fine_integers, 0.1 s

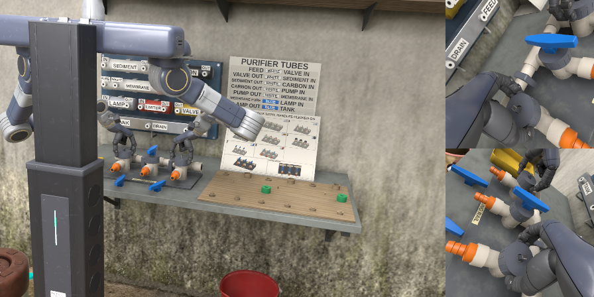R 491 -130 89, 1 -1 -100, 22 98 -1, 50, tips 15 13 124, 24 79 126, 6 79 125, -10 42 56, -22 42 51. L 488 121 89, 0 0 -100, -84 54 0, 50, tips 15 -14 124, 24 -79 125, 6 -79 126, -10 -41 57, -22 -41 51. Base. Camera -1055 -605 582, 95 19 -26, 21 -97 7
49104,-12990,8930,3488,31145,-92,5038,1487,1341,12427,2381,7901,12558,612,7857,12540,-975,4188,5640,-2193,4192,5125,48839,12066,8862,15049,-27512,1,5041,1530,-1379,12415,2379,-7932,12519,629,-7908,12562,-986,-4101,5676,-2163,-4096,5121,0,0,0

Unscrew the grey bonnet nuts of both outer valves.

48966,-13057,8972,-3619,31216,-70,3544,1580,3115,12154,2270,6642,12353,614,6713,12314,-978,4258,5567,-2185,4180,5053,48735,12017,8904,20776,-23543,-99,3543,1802,-3272,12112,2261,-6998,12407,625,-6760,12316,-991,-4290,5589,-2159,-4184,5130,-1,-8,-1
